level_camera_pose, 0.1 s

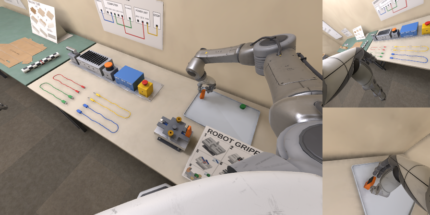R 280 659 611, 0 100 0, 99 0 12, 36, tips 14 25 134, 26 77 135, 7 77 135, -11 43 71. L -506 362 204, 0 100 0, 30 0 -95, 104, tips 9 10 133, 25 -112 135, 6 -113 135, -11 -113 131. Base. Camera 735, 0 81 59, 100 0 0
R570665403500600500599500512036t500500500i500500500m500500500r500500500 L374591301500600500530500405104t500500500i500500500m500500500r500500500 B500500500

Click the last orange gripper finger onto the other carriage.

R570671403500600500599500512035r500500499
